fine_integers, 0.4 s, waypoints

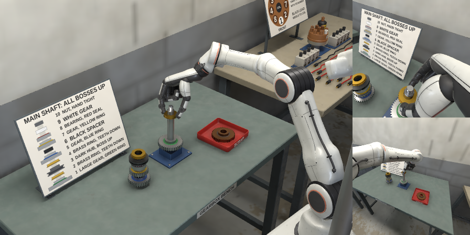R 763 47 214, -15 39 -91, 94 35 0, 28, tips 21 30 177, 21 96 178, 9 64 89, -14 61 80, -31 59 72. Base. Camera -439 1083 1202, 63 -56 -54, -66 -75 1
76291,4709,21418,-15749,-22684,-3458,2847,2117,3011,17657,2133,9601,17756,913,6376,8873,-1419,6110,7966,-3111,5904,7240,0,0,0

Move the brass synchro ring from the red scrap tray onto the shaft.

76267,4722,14255,-15766,-22664,-3474,1339,2301,4866,17325,2334,7919,17384,915,6337,8894,-1461,6080,7972,-3049,5902,7242,11,6,4
